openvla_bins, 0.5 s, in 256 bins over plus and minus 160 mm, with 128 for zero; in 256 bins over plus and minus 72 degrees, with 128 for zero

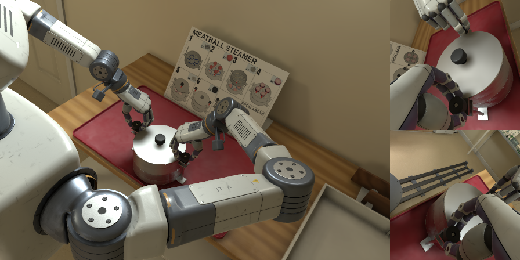R -29 79 1075, -12 69 71, -97 -22 5, 22, tips 14 28 124, 24 65 125, 6 65 125, -10 42 56, -22 41 51. L -189 -18 1145, -13 69 71, -97 -22 4, 22, tips 14 -27 124, 23 -64 125, 6 -64 125, -10 -43 56, -22 -42 51. Base. Camera 952, 12 -69 -71

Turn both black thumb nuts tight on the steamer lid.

128 128 128 122 163 164 17 128 128 128 128 128 128 128 128 128 127 129 127 128 128 128 128 129 127 121 164 163 18 128 128 128 128 128 128 128 128 128 128 128 128 128 128 128 128 128 128
